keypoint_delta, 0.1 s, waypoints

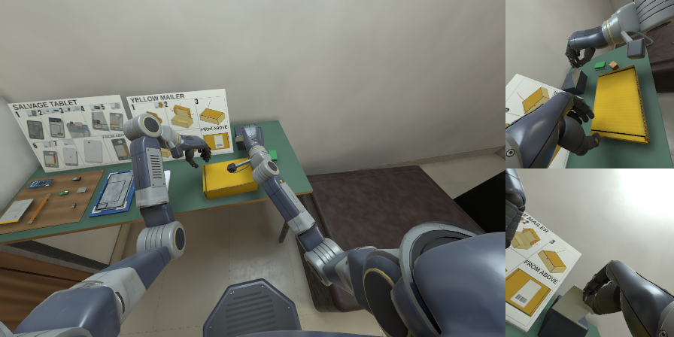R -34 449 561, -21 58 79, -15 -81 56, 0, tips 15 42 123, 20 52 126, 5 52 125, -12 45 120, -28 49 109. L -198 478 438, 0 100 0, -70 0 -71, 29, tips 15 -25 124, 21 -69 125, 4 -69 125, -13 -70 122, -28 -72 109. Base. Camera 616, 0 76 65, 100 0 0

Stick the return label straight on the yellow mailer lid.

R474496434502507495502507496t503519492i500488495m500494497r500499499l500500500 L500500500504499503498499497t500500500i500500500m500500500r500500500l500499500 B501500500
